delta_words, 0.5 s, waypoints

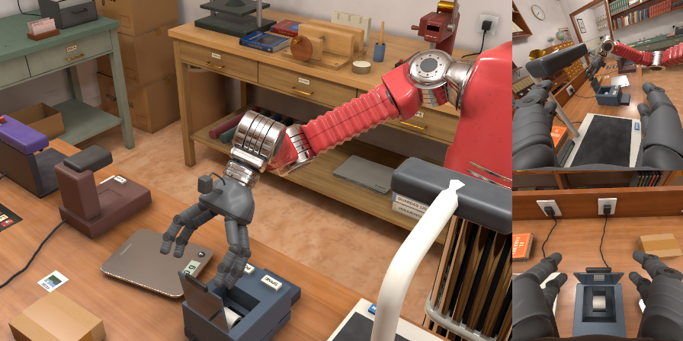R -99 584 621, -44 71 -55, -78 0 62, 104, tips 18 -60 147, 18 60 147, -18 58 147, -18 -58 147. L 394 440 570, -96 12 25, 27 31 91, 126, tips 18 74 147, 18 -74 147, -18 -74 147, -18 74 147. Camera 835, 0 54 84, 100 1 0

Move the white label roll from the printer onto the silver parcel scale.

R right 39 down 55 away 49 tipaway 9 tipright 7 open 22t500486500i500514500m500515500r500485499 L right 0 tipaway 0
